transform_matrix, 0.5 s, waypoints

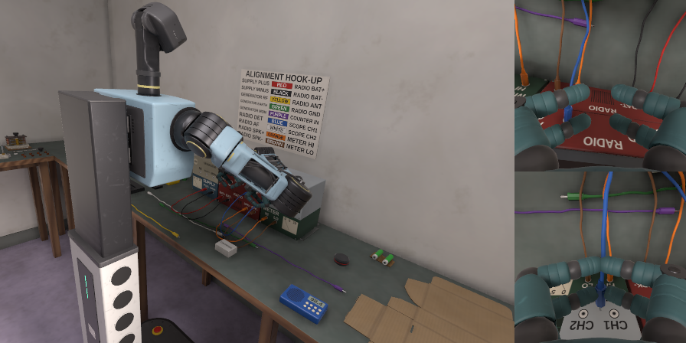R 416 -177 906, 4 0 -100, 0 100 0, 0, tips 19 -5 107, 19 6 107, -19 11 108, -19 -10 107. L 437 1 926, 4 0 -100, -17 98 -1, 19, tips 19 18 109, 19 -18 109, -19 -18 109, -19 18 109. Base. Camera -402 -761 1403, 76 57 -32, 62 -78 10
right matrix: -0.999 0.003 0.042 0.416 0.003 1.000 0.004 -0.177 -0.042 0.004 -0.999 0.906; gripper: 0.000; thumb: 0.019 -0.005 0.107; index: 0.019 0.006 0.107; middle: -0.019 0.011 0.108; ring: -0.019 -0.010 0.107
left matrix: -0.984 -0.174 0.040 0.437 -0.175 0.985 -0.004 0.001 -0.039 -0.011 -0.999 0.926; gripper: 0.019; thumb: 0.019 0.018 0.109; index: 0.019 -0.018 0.109; middle: -0.019 -0.018 0.109; ring: -0.019 0.018 0.109
base: 0.000 0.000 0.000

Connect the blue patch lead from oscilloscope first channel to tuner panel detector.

right matrix: -0.999 0.003 0.047 0.437 0.004 1.000 0.007 -0.155 -0.047 0.007 -0.999 0.885; thumb: 0.019 0.004 0.101; index: 0.019 -0.007 0.096; middle: -0.019 -0.005 0.096; ring: -0.019 0.005 0.096
left matrix: -0.912 -0.410 0.009 0.402 -0.410 0.912 -0.004 0.054 -0.007 -0.007 -1.000 0.942
